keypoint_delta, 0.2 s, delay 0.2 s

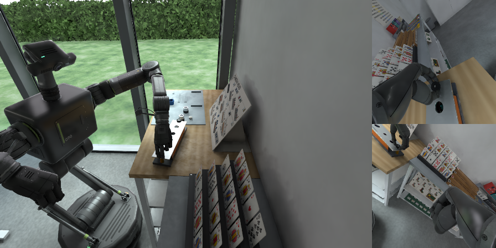R -400 488 351, 0 100 0, 100 0 0, 0, tips 21 44 80, 17 48 125, 6 43 74, -10 40 66, -22 39 59. L -128 586 654, 0 100 0, -7 0 100, 19, tips 15 -30 124, 23 -64 125, 6 -64 125, -10 -42 56, -22 -42 51. Base. Camera 654, -1 55 83, 100 3 0

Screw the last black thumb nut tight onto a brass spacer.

R500500500t500500500i500500500m500500500r500500500l500500500 L500500499517500479481500520t502473489i498513496m500512495r500498499l500500500 B500500500
